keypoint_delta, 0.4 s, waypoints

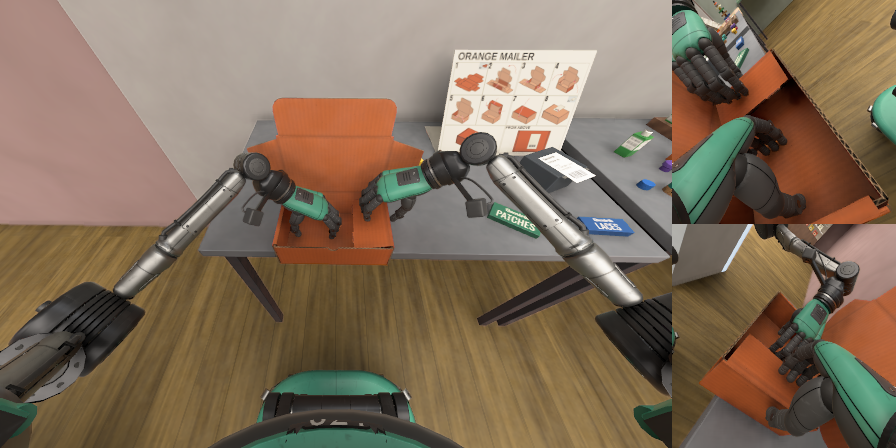R 105 396 331, -14 98 12, -99 -14 -1, 44, tips 15 18 125, 21 78 126, 4 74 125, -12 76 121, -28 78 109. L -53 459 327, 0 100 1, -100 0 2, 68, tips 15 -5 124, 21 -88 125, 4 -87 125, -13 -88 122, -27 -91 109. Base. Head 0 43. Camera 1255, 0 79 61, 100 0 0

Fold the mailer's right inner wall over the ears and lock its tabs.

R500520490493496522510499521t500507499i500496500m500499500r500496500l500497500 L499511501503500497494501497t500497501i500501500m500500500r500500500l500500500 B500500500
